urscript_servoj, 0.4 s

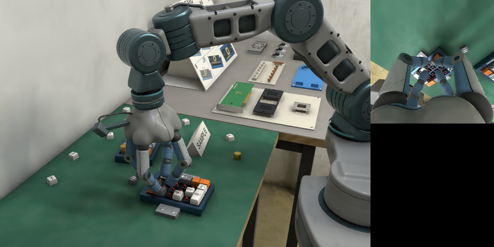R joints 100 -112 38 69 -17 78 139, 458 -33 61, -11 4 -99, -35 -94 0, 30, tips 0 -25 157, 24 0 157, 0 24 157, -25 0 157. Torso joints 527. Base. Camera 405 638 530, 0 -89 -46, -100 -1 1
servoj([1.7476, -1.9559, 0.6695, 1.2095, -0.3049, 1.3550, 2.4338])
rq_move(207)
set_thumb([0.000, -0.025, 0.157])
set_index([0.024, 0.000, 0.157])
set_middle([0.000, 0.024, 0.157])
set_ring([-0.025, 0.000, 0.157])
set_torso([0.527])
set_base([0.000, 0.000, 0.0000])

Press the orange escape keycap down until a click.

servoj([1.6905, -1.8724, 0.6817, 1.2263, -0.4344, 1.3579, 2.5317])
rq_move(201)
set_thumb([0.000, -0.026, 0.157])
set_index([0.026, 0.000, 0.157])
set_middle([0.000, 0.026, 0.157])
set_ring([-0.026, 0.000, 0.157])
set_base([0.000, 0.000, 0.0004])
